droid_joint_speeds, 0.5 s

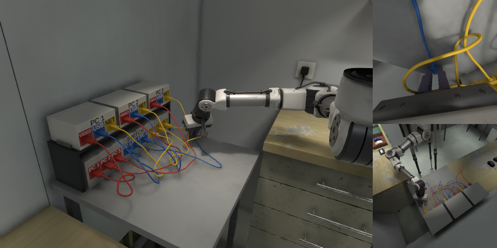R joints 73 82 -98 101 55 -69 63, 807 -235 17, 44 -23 -87, 46 89 0, 15. Torso joints 626. Base. Camera 250 507 502, 56 -71 -43, -77 -63 3

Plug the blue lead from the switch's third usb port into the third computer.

[0.13, 0.10, 0.09, 0.31, 0.07, -0.16, 0.10, 1.00, 0.004, 0.000, 0.000, 0.000]
